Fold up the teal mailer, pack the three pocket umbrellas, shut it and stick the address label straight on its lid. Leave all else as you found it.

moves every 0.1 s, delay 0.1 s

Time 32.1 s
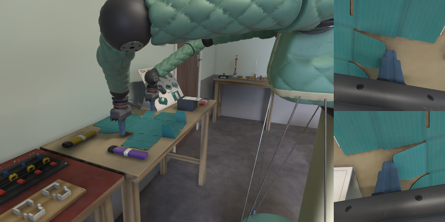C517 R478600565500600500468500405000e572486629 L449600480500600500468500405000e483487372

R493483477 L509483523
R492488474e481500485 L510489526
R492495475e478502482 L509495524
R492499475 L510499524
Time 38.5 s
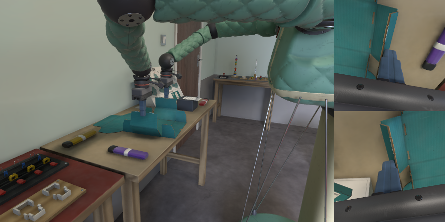C517 R499576551500600500467500405000e580474635 L474576480500600499467500405000e485475362

R487512459e463513473 L516513540
R490516467e469512476 L513515532e493516537
R496499486 L506498512e498509515
R503479503 L500480494e501497494
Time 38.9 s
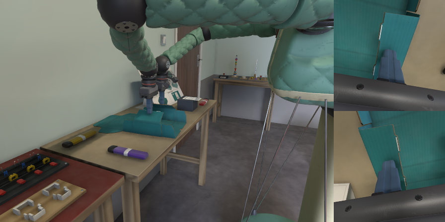C517 R493580534500600500467500405000e567477626 L480580497500600499467500405000e480477379

R505463508 L498464490
R503464504500498500500 L503464494500502500500
R491476499500487500500 L516476499500513500500e499489502
R481494497500476500500 L530495500500524500500e498497508
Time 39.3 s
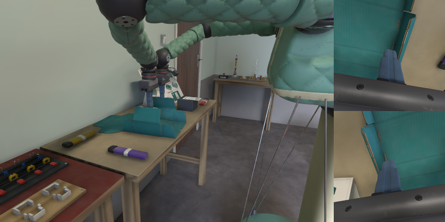C517 R494569536500600500468500405000e570472628 L480569495500600500466500406000e481473375

R478507496500471500500 L537506500500529500500e497502509
R480512496500470500500 L539510500500530500500
R487514497500469500500e484507487 L538512500500531500500
R492515498500468500500 L537513500500532500500
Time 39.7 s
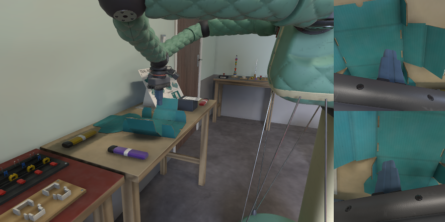C517 R485570534500600500506500400000e565472624 L494569495500600500434500425000e481471377

R495516499500469501500 L536514500500531500500e498507515
R496518499500470501500 L535515500500530500500
R497522500500469501500 L534517501500531500500
R498526500500469500500 L531520500499530500500
